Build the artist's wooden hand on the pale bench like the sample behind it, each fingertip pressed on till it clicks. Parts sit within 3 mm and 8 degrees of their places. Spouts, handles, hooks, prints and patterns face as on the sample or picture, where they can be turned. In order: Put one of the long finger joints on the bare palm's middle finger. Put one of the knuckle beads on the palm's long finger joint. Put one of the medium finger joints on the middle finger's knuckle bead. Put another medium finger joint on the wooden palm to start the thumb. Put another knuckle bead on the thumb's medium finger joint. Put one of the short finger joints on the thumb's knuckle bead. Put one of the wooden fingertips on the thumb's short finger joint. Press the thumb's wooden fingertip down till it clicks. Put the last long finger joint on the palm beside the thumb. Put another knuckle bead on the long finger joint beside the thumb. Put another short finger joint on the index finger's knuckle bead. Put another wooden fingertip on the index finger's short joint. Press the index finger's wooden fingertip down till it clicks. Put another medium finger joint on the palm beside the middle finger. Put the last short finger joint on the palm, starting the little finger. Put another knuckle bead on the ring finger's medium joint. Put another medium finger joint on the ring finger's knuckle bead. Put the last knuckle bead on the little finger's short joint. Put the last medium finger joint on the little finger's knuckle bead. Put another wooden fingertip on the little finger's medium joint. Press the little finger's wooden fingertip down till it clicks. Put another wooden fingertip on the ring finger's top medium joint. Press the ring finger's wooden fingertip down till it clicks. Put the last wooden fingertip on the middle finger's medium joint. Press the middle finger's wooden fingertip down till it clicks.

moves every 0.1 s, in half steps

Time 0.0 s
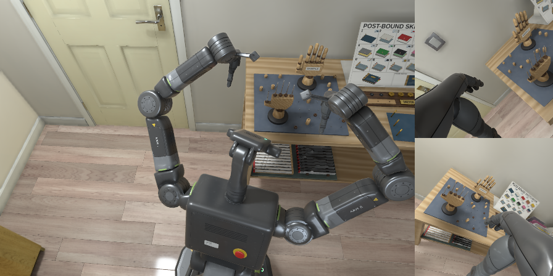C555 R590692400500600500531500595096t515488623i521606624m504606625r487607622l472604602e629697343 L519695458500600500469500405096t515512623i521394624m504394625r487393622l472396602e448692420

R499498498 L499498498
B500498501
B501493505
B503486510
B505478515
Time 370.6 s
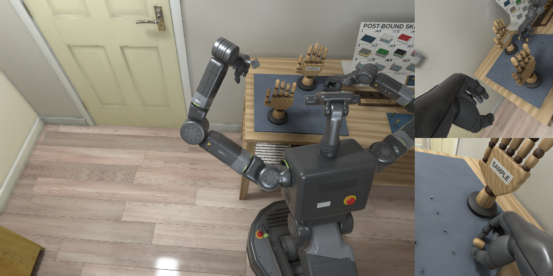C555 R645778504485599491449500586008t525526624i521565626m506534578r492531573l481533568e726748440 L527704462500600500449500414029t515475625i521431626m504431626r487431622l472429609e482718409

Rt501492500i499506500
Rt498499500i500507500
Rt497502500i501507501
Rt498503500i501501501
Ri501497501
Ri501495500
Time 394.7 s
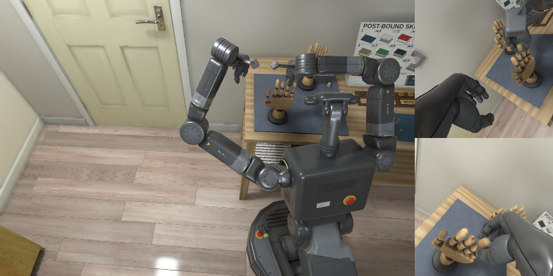C555 R579721470500600504513496599017t514533625i521566627m503563628r488574622l473575609e653691449 L526704462500600500449500414029t515475625i521431626m504431626r487431622l472429609e482718410

Ri500502499m501504498r500504500l500504500
Rr500500499l500500501
Ri500499499m500499499r500497500l500497500
Rr500496500l500496500
R503496498r500496500l500496500
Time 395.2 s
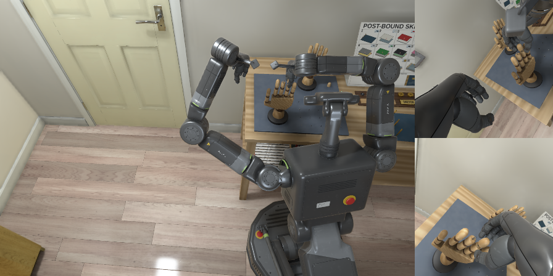C555 R579721470500600504513496599024t515528625i521567625m504567625r488575622l473576609e653691449 L526704462500600500449500414029t515475625i521431626m504431626r487431622l472429609e482718410

R503482498r500496500l500496500
R503466498r500495500l500496500
R502464499496500500500r500495500l500496500
R503476501493500500500r500496500l500496500
R503488501
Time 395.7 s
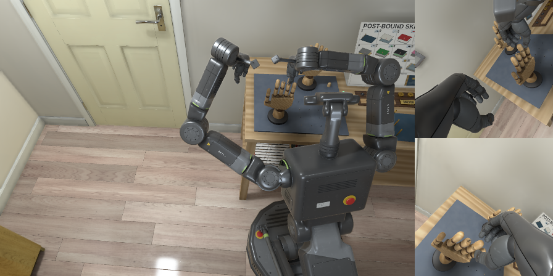C555 R579715470500600501513499599024t515528625i521567625m503567625r488568621l472570609e652690447 L526704462500600500449500414029t515475625i521431626m504431626r487431622l472429609e482718410

R503494501498500501500
hold
hold
R503498498500500500500
hold
Rt501508500i500496500m500496501
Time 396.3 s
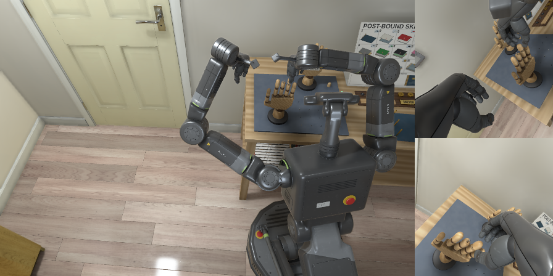C555 R579715471500600500513500599024t515528625i521567625m503566625r488567621l472569609e652690447 L526704462500600500449500414029t515475625i521431626m504431626r487431622l472429609e482718410

hold
Rt501509499i500496500m500496500
Rt501508499i500496500m500495499
Ri500496500m500495499
Ri500496500m500495499
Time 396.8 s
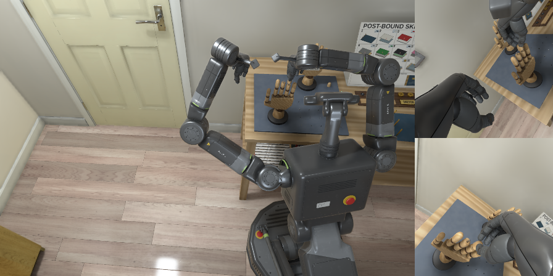C555 R579715471500600500513500599004t517540624i521560625m503559625r488567621l472569609e652690447 L526704462500600500449500414029t515475625i521431626m504431626r487431622l472429609e482718410

Ri500496500m501495499
Ri500496500m501495499
Ri500496499m500496499
Ri499495499m500497499
Rt499501500m500496499
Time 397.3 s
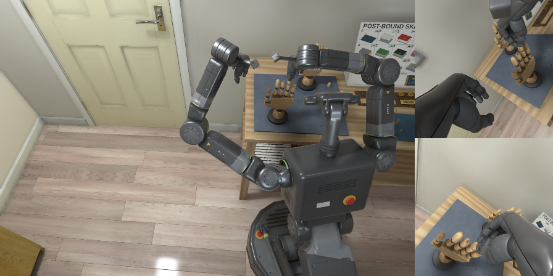C555 R579715471500600500513500599000t517540624i521554625m504553624r488567621l472569609e652690447 L526704462500600500449500414029t515475625i521431626m504431626r487431622l472429609e482718410

Rt498502499m500495498
Rt498504499
Rt499505498m500501500
Rt500501500
Rt501500500m500502501
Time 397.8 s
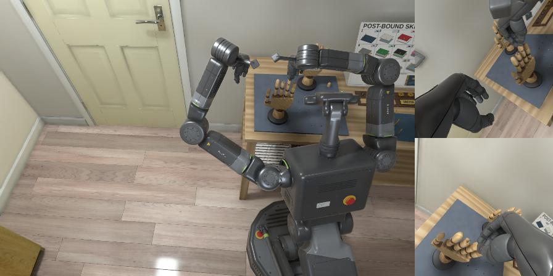C555 R579715471500600500513500599000t515541624i521554625m504551623r488567621l472569609e652690447 L526704462500600500449500414029t515475625i521431626m504431626r487431622l472429609e482718410

R503498498m500502501
Rt501500500m500503502
Ri500497499m501505502
Ri501497499m501506503
hold
